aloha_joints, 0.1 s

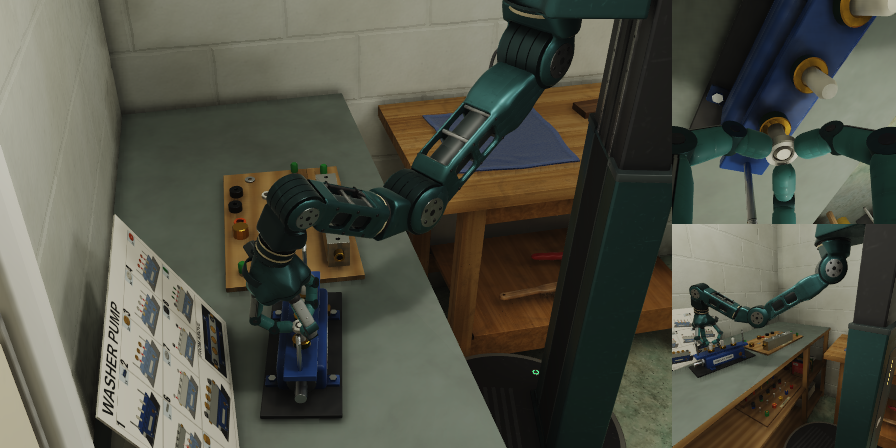R joints -45 53 69 -15 -103 -146, 459 375 111, -29 -3 -96, -95 -8 29, 20, tips 0 -19 135, 16 9 136, -15 9 135. Torso joints 592. Base. Camera 333 1253 934, 6 -82 -57, -100 -7 -2
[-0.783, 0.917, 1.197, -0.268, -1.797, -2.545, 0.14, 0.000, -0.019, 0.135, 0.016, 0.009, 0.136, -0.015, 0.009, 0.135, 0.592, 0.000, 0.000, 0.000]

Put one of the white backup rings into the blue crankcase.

[-0.784, 0.898, 1.189, -0.269, -1.767, -2.537, 0.03, 0.000, -0.012, 0.132, 0.002, 0.001, 0.124, -0.002, 0.002, 0.125, 0.592, 0.000, 0.000, 0.000]
